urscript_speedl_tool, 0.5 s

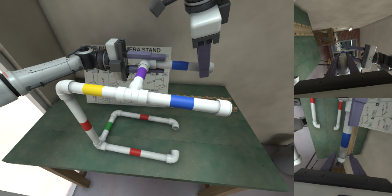R 170 173 323, 38 90 21, 14 -29 95, 54. L 46 181 347, 99 -1 -15, -1 -100 0, 33. Base. Head -10 44. Camera 535, 0 69 72, 100 0 0

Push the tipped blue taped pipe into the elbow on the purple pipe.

speedl(in_tool([0.006, -0.009, -0.099, 0.03, 0.00, 0.08]), a=5) # right
rq_move(147) # right
speedl(in_tool([0.000, 0.000, 0.000, 0.00, 0.00, 0.00]), a=5) # left
rq_move(255) # left
set_base([0.000, 0.000, 0.000])
set_head([0.00, 0.00])
